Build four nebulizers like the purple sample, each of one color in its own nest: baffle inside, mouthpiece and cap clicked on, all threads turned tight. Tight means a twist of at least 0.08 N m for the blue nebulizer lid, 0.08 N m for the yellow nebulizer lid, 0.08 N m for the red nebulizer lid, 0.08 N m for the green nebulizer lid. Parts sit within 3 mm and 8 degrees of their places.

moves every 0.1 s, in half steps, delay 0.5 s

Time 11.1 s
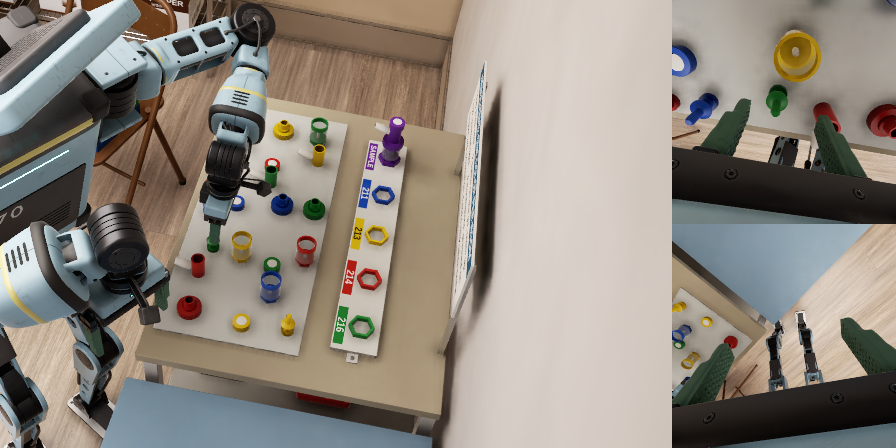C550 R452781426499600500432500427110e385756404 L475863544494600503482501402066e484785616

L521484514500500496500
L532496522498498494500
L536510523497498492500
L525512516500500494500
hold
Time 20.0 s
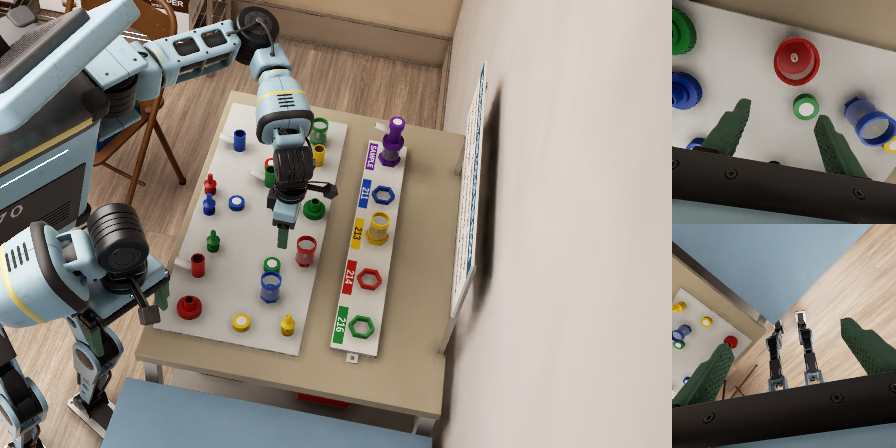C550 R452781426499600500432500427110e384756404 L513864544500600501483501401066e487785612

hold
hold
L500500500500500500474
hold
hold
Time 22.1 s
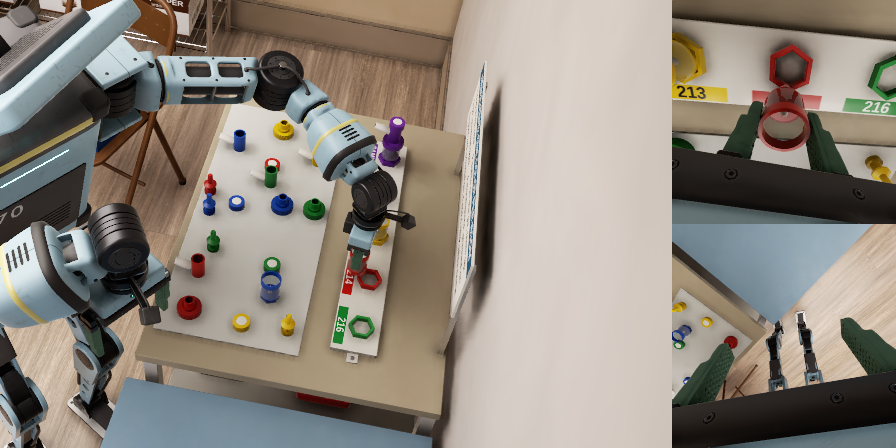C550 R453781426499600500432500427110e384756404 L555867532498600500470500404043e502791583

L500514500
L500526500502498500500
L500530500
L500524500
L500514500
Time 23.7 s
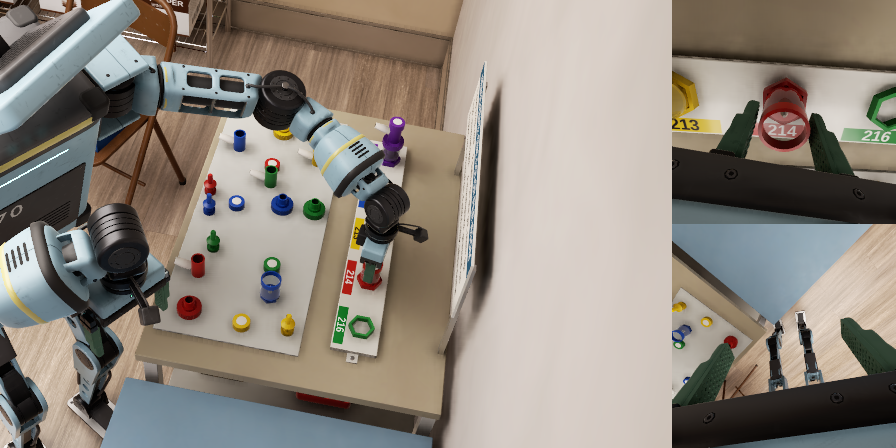C550 R452781426499600500432500427110e384756404 L560874531500600501469501405050e503795575

L490446499500500500506
L464438495500498500500
L431450489500496500500
L402466483500494500500
L386484478500492502500e484482553
L378498477500492502500e487488541
L378506477498492502500e488496531
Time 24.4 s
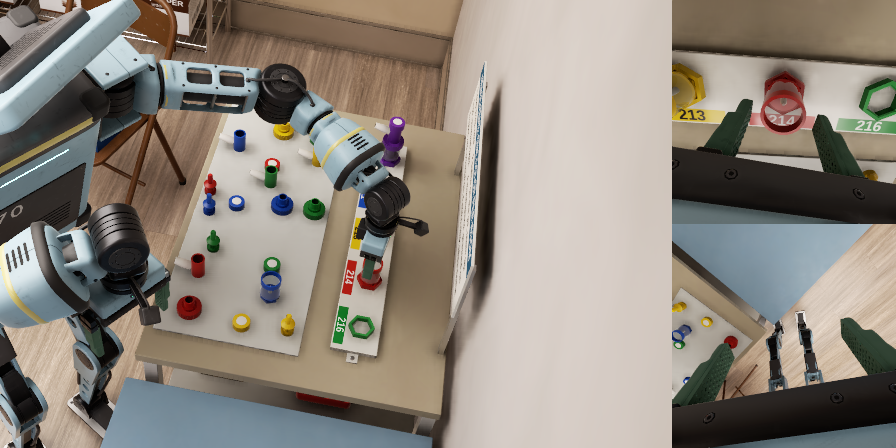C550 R453781426499600500432500427110e384756404 L559867531500600501469501405066e503792578

L380510477498494500500
L378510477500494502500
L380512479500492502500
L384510479500492502500
L408508483
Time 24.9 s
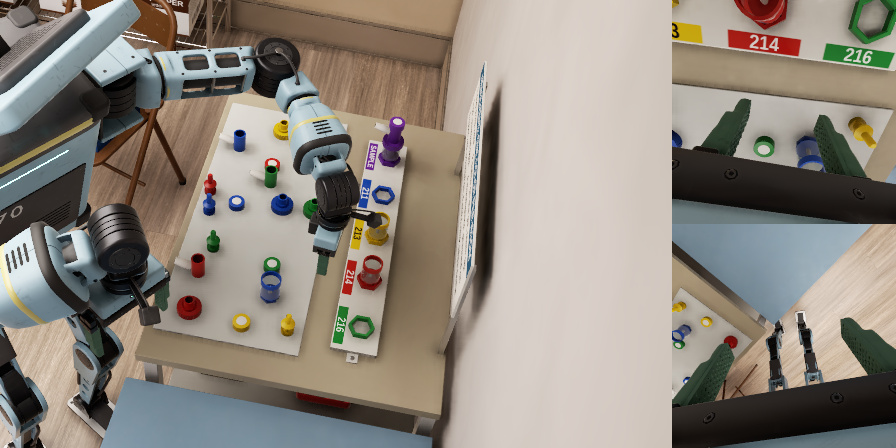C550 R452781426499600500432500427110e385756404 L534861526500600501475501403066e499787591

L433506489500496500500
L465504495
L490502499500500502500
hold
hold
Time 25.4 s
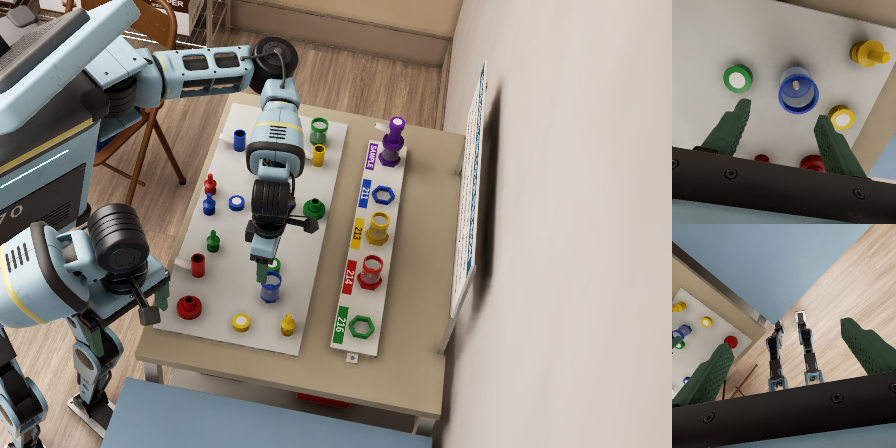C550 R452781426499600500432500427110e384756404 L499863519500600501481501402066e498789594

L522506496
L542514493
L553528490e507500485
L553538490
L538542493
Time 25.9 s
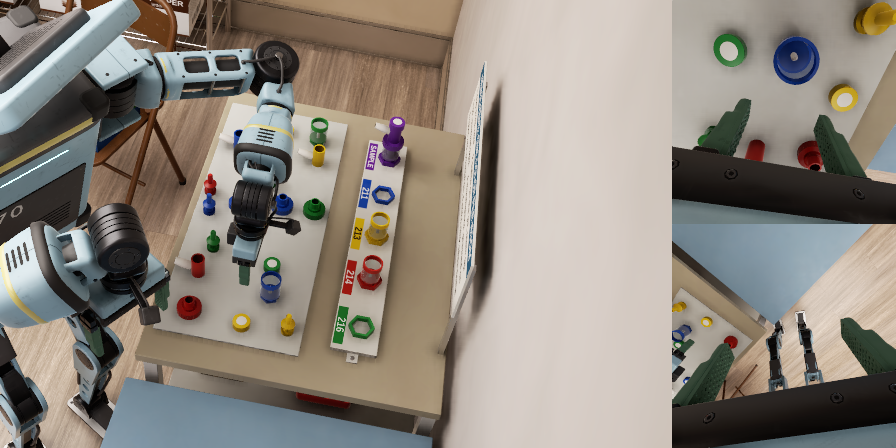C550 R452781426499600500432500427110e384756404 L493864518499600501482501402066e498790593

L516540497
L504526500
hold
L500500500
L500500500500500500475
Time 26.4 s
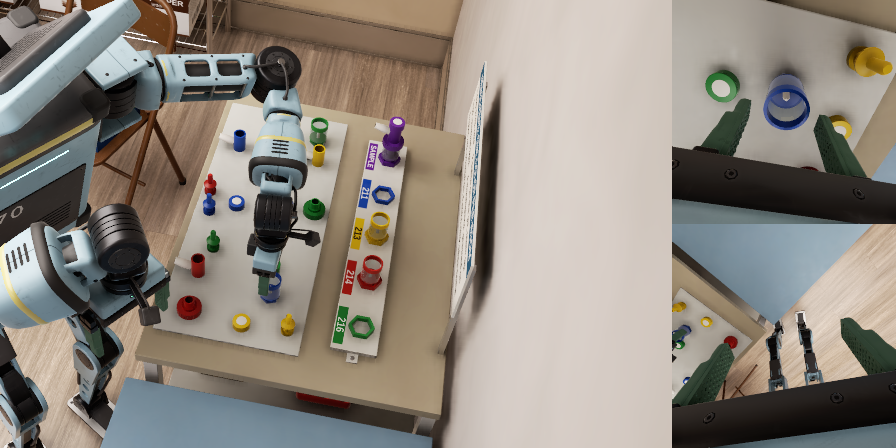C550 R453781426499600500432500427110e385756404 L504870516499600501482501402066e500791589

hold
hold
hold
L500500500500500500495
hold
hold
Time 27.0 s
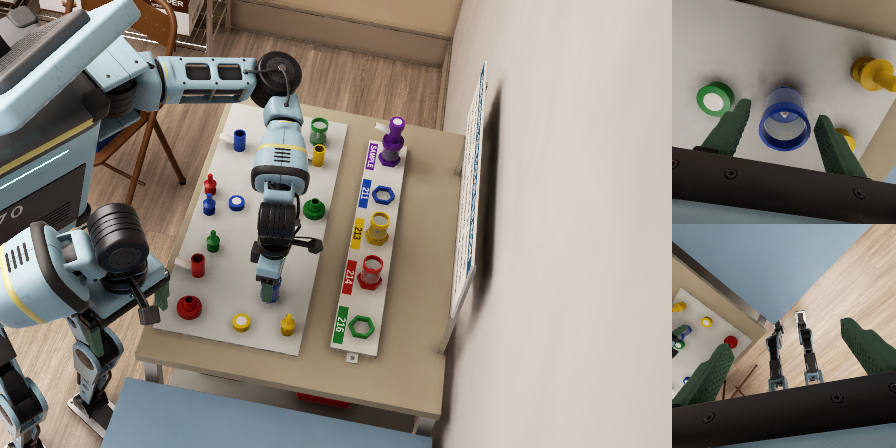C550 R452781426499600500432500427110e385756404 L505875516499600501482501402062e500793588

L507478510
L518456523500502500500
L542452549500508500500
L562462576500512500500
L575478591500514500500
L579488596500514500500
L580496598500514500500
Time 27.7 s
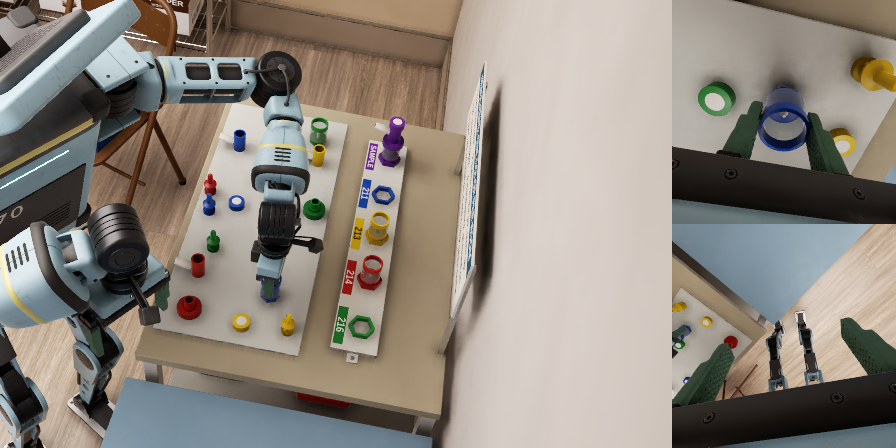C550 R453781426499600500432500427110e385756404 L506873517499600501482501402043e500792589

L579498594500514500500
L579504594502514500500
L579506594502514500500
L579506596500514498500
L579506596500514498500
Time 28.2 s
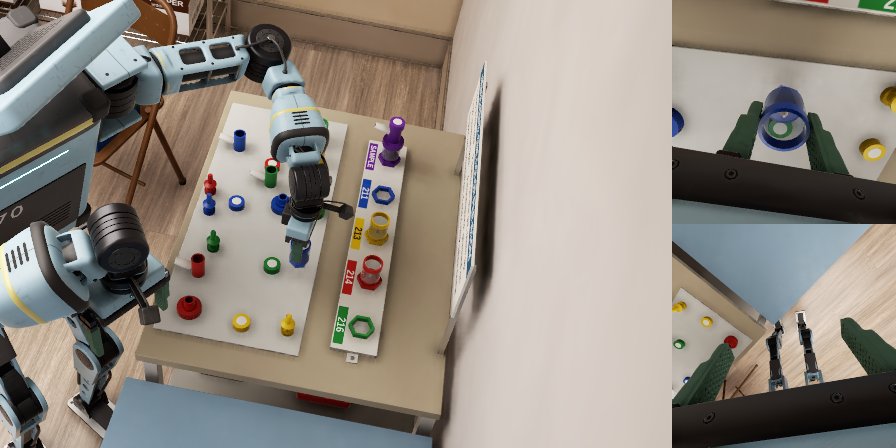C550 R452781426499600500432500427110e385756404 L522865537499600500472500404043e493787604

L579506596500516500500e507498489
L579506592500516500500
L577504588502514498500
L568506583502512498500
L557504570500510498500
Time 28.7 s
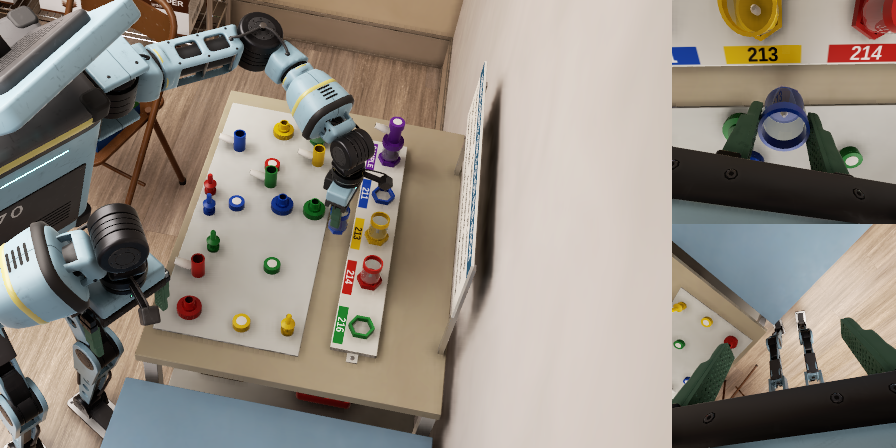C550 R452781426499600500432500427110e385756404 L541865560499600501461500408043e489786610

L546504555500510500500
L528502532502506500500
L511502511
hold
hold
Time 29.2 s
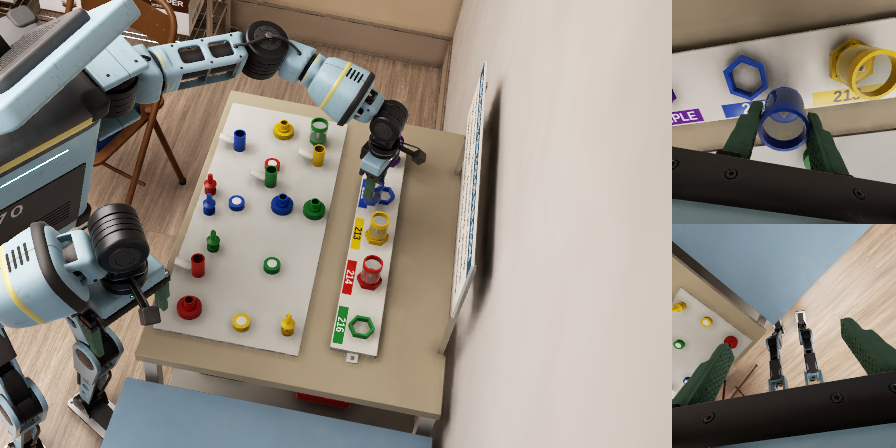C550 R453781426499600500432500427110e384756404 L564867587499600501449500414043e493788604

L500514498
L502526498500498500500
L502530498
L500526500
L500514500
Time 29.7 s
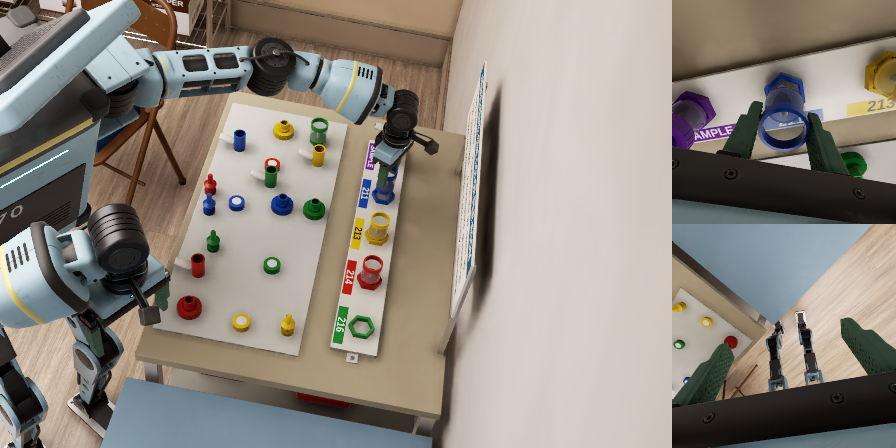C550 R452781426499600500432500427110e384756404 L570867595499600501445501416043e496791597

L500504500
hold
hold
L500502500500500500516
hold
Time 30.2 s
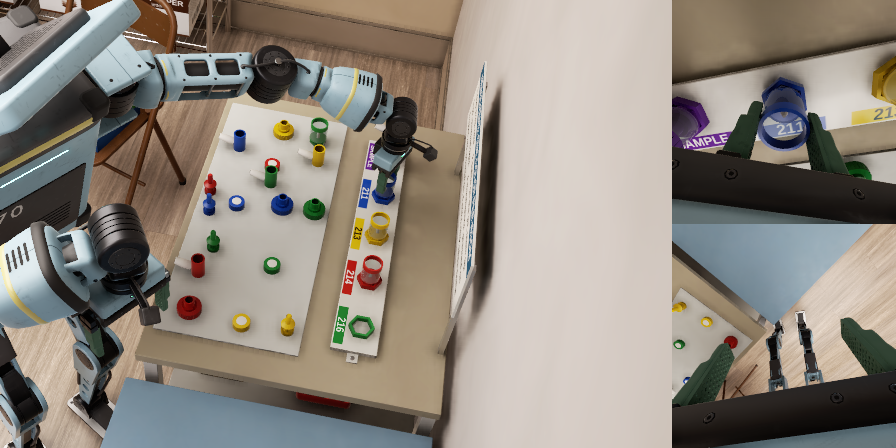C550 R453781426499600500432500427110e384756404 L570872595499600501446501416043e497794594

hold
hold
hold
hold
L498472502
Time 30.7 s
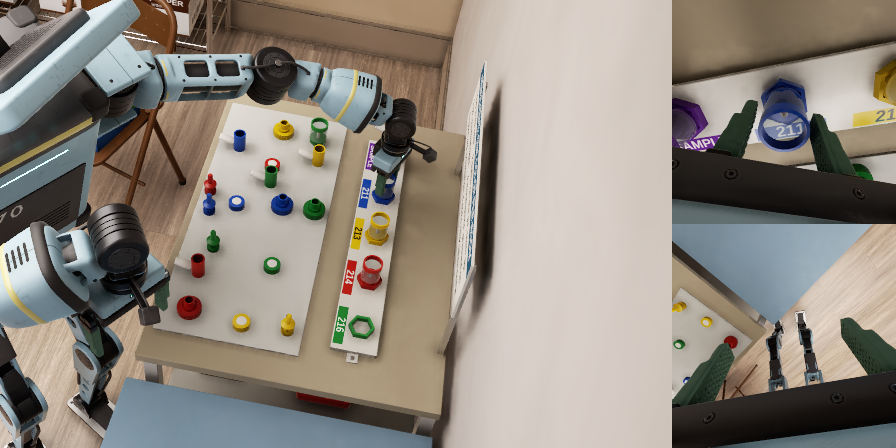C550 R452781426499600500432500427110e384756404 L570873595499600501446501416053e497795593

L492446507500498500507
L470438528500492500500
L442450551500488500500
L421468570500484500500
L410486579500482500500
L406498583500480500500e416472589
L404506583498480500500e414478577
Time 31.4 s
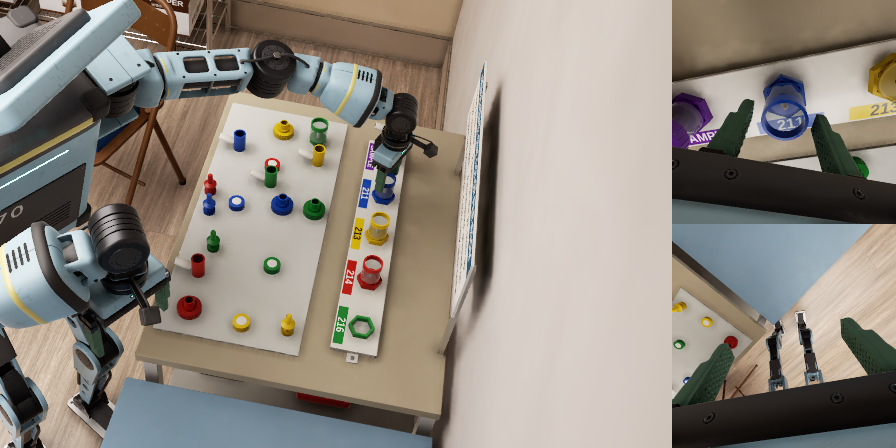C550 R453781426499600500432500427110e384756404 L570868596500600501447501416066e496791598

L404510581498480502500
L406508583498480502500
L404512583500480502500
L412510577500480500500e419482538
L428508562500484500500
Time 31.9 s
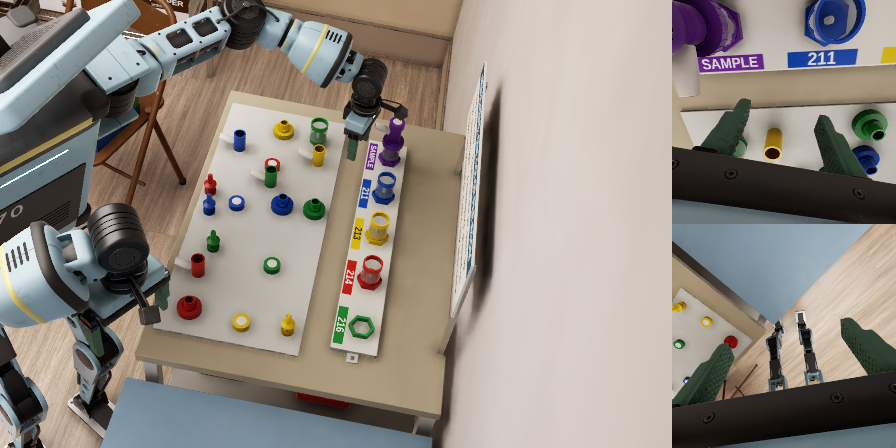C550 R453781426499600500432500427110e385756404 L549860614500600502460502409066e477781623

L449506544498490500500
L474502524
L491500509500498500500
L500500500
hold
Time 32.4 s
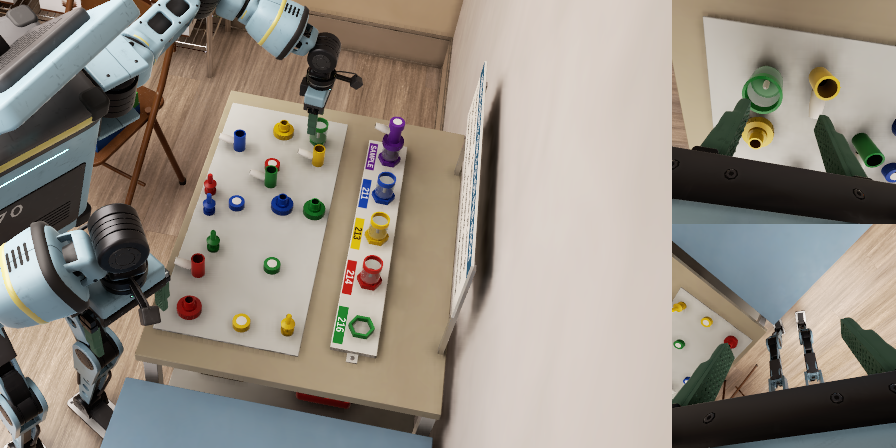C550 R452781426499600500432500427110e384756404 L524862635500600501477501403066e454775637

L504500500
L522506496
L542514493
L553526488
L553538490
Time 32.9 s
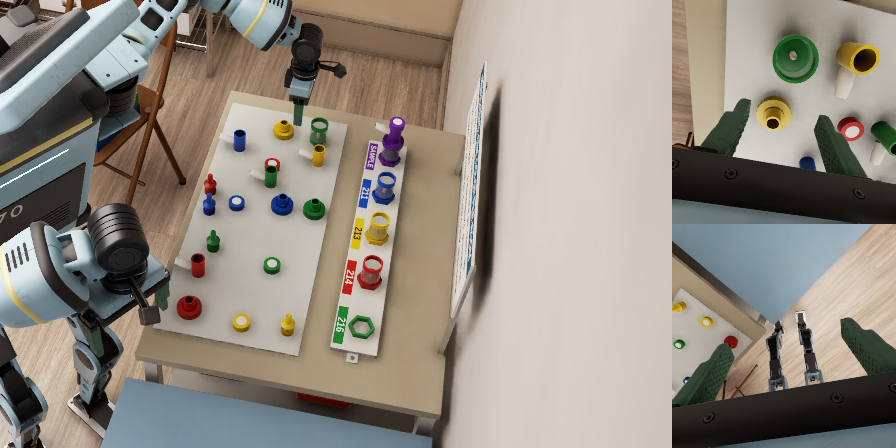C550 R453781426499600500432500427110e384756404 L517863641500600501482501402066e448774640

L536544493
L518540497
L506524500
hold
hold
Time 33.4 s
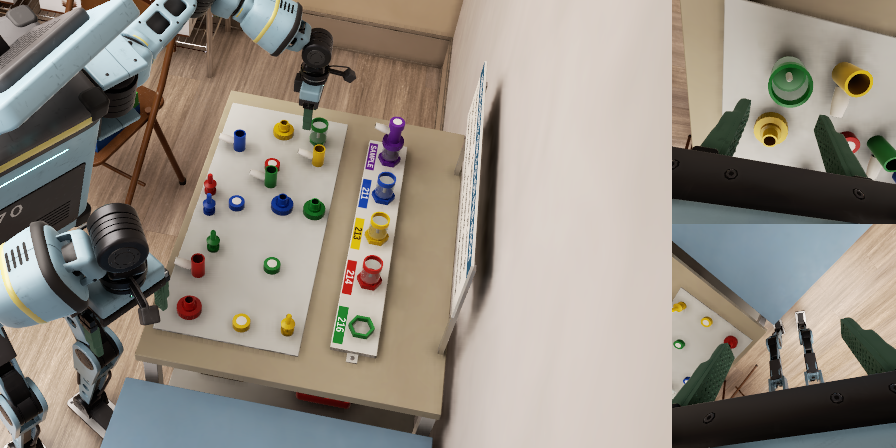C550 R452781426499600500432500427110e384756404 L524866640500600501482500402066e455777637

L498500500500500500474
hold
hold
hold
hold
